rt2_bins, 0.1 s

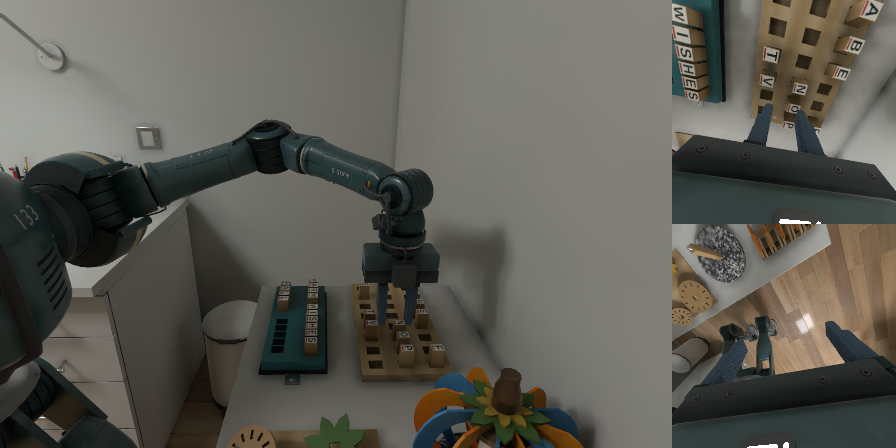R 373 -361 290, 0 0 -100, 0 -100 0, 110. L 544 269 67, 0 -1 -100, 97 26 -1, 32. Base. Camera 564 -266 432, -20 91 -36, 97 22 1

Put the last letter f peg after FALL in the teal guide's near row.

0 128 128 128 128 128 128 0 142 124 127 128 128 128 181 128 128 128
